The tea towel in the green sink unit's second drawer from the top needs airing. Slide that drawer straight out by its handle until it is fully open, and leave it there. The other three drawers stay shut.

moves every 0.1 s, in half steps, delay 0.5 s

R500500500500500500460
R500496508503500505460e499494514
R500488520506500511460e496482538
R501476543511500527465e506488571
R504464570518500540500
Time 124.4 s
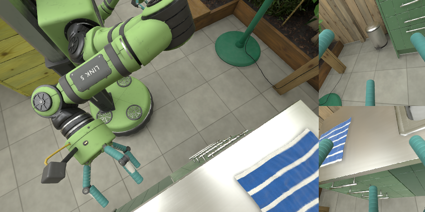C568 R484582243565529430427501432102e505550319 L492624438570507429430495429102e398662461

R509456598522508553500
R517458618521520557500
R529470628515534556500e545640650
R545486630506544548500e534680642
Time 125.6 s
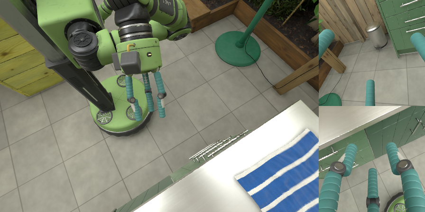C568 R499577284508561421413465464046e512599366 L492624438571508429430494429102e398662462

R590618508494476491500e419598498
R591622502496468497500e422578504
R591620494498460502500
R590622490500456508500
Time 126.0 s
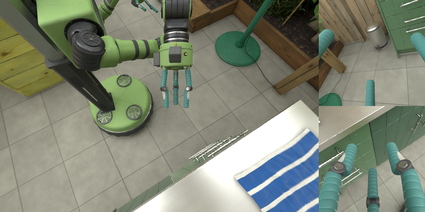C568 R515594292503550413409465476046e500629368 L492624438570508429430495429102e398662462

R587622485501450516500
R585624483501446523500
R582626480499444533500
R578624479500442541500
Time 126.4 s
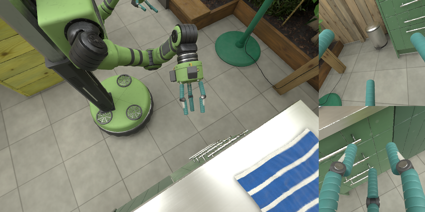C568 R531614293519546413413466463046e486644368 L492624438570507429430495429102e398662461

R574620476498442551500
R568614475495444556500
R562604476493448562500
R554596476491452564500
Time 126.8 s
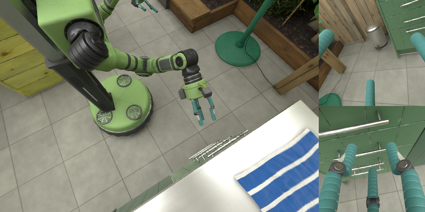C568 R544633291536549421430459442046e480651364 L492624438570507429430495429102e398662461

R546584475491456565500
R540576475489460565500
R533564476490464559500e539480439
R527554479490470551500
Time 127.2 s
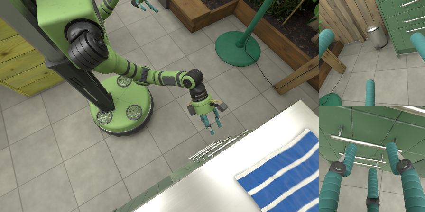C568 R557654287544560433467441426046e478656354 L492624438570507429430495429102e398662461

R518540483492476541500
R513528488494484527500
R507514493497490516500
hold
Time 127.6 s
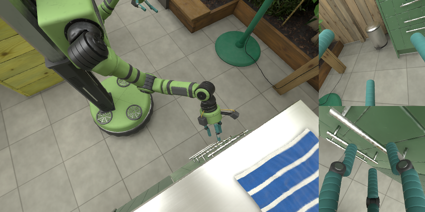C568 R565669283534572439512433427046e484654343 L492624438570507429430495429102e398662461

hold
R500500500
hold
hold
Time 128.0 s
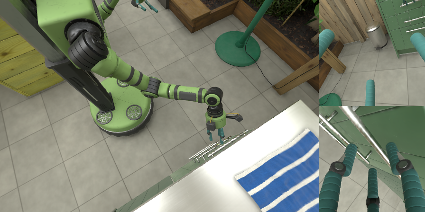C568 R568677280524576439538435434046e490650335 L492624438570507429430495429102e398662461

R501504496
R504510491
R506518481
R510526473
R510530471
R510530473
R508524479
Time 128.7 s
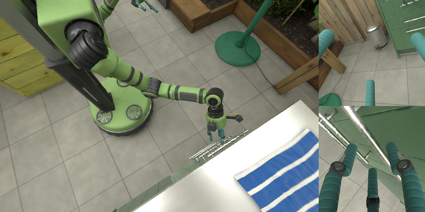C568 R568677280524576440539435434046e490650334 L492624438570507429430495429102e398662461

R505518487
R504512493
R501506496
hold
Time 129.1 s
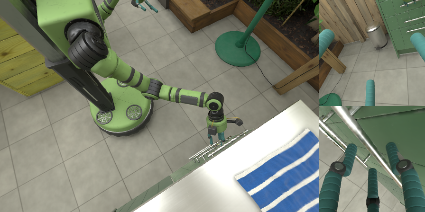C568 R570681275524576439539435434046e491649331 L492624438570507429430495429102e398662461

hold
R500500500500500500460
R500500500500500500460
R500500500500500500460
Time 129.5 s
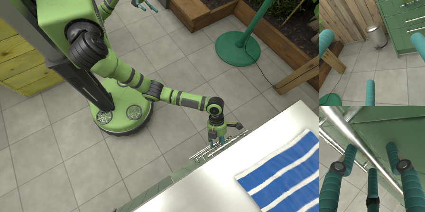C568 R571684273524576439539435434046e491649330 L492624438570507429430495429102e398662461

R500500500500500500467
R500500500
hold
hold
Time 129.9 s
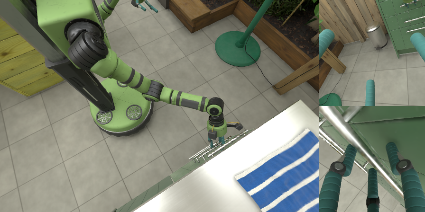C568 R571685273524576440539435434042e491649330 L492624438570507429430495429102e398662461

Re500500490
Re496502481
Re494502470
R497500504
R493500513502500500500
R484500529502498498500
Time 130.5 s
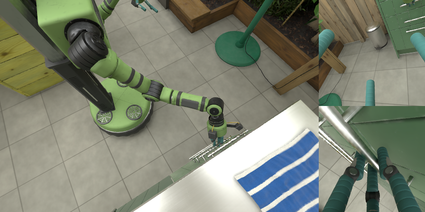C568 R571685273524576440539435434019e491649330 L492624438570507429430495429102e398662461

R469500553505496497500
R453500580509494496500
R434500613511492496500
R422500631513490495500
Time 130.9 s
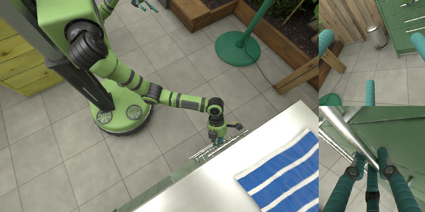C568 R571685273524576440539435434019e490649326 L492624438570507429430495429102e398662461

R428500622514490493500
R434500613514488491500
R433500619514488491500
R427500626514488491500e410524563
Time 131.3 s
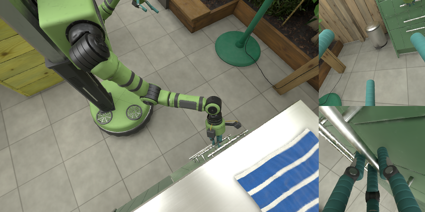C568 R567685279526576441539436434019e483655332 L492624437570508429430495429102e398662461

R427500626512490490500e406520552
R430500624515488489500e404514542
R430500623515488489500e406512520
R430500624515488489500e411512494
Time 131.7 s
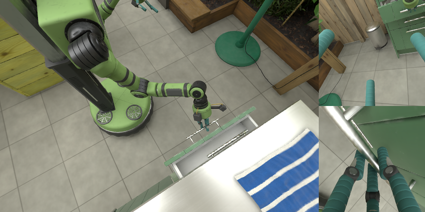C568 R556685297530579446540438432019e473660341 L492624438570508429430495429102e398662461

R430500624515490489500e419512475
R430500624515488489500e425508477
R432500625517488489500e432504482
R432500625517488489500e438500485
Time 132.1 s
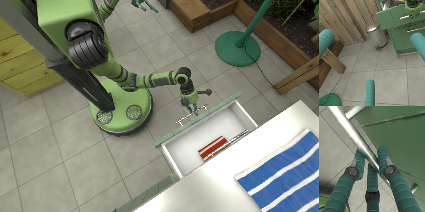C568 R544684318536580453541441431019e458664351 L492624438570507429430494429102e398662461

R432500625517488489500e446498487
R435500619517490489500e453498488
R441500608515490489500e463498490
R453500590514492491500e471498492
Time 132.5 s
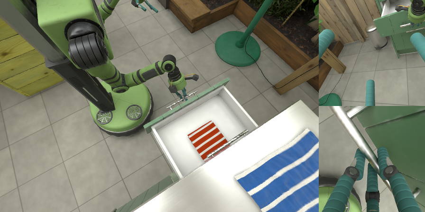C568 R532684339542581460542443429019e445665349 L492624438570507429430495429102e398662461

R466500567512492492500e481500492
R479500543511494494500e490500490
R491500525
hold
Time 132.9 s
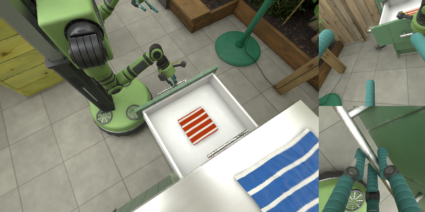C568 R519684361548581468543446428019e435665347 L492624438570507429430495429102e398662461

hold
hold
R501500506
R500500512
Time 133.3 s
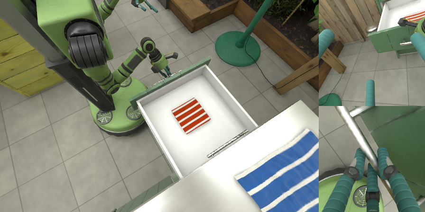C568 R513684371551581472544447427019e433665347 L492624438570507429430495429102e398662461

R497500516e499502494
R494500519e501502494
R494500519e502502492
R494500517
R494500517
